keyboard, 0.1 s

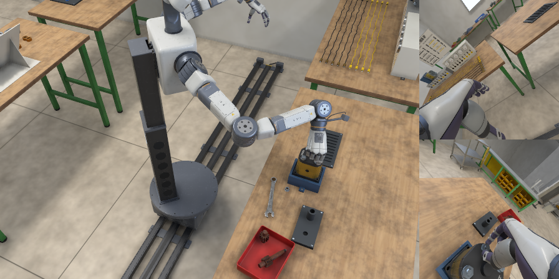R 412 1191 992, 1 100 0, -12 0 -99, 5, tips 14 33 124, 16 60 125, 7 45 63, -10 43 56, -22 42 51. L 255 1155 2055, 0 100 0, -92 0 39, 96, tips 15 10 123, 21 -103 125, 4 -104 126, -13 -104 122, -29 -103 103. Base. Camera 1372, -2 73 69, 100 3 0

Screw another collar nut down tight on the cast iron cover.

R> q3 x1 thumb 0 -5 1 index 0 4 1
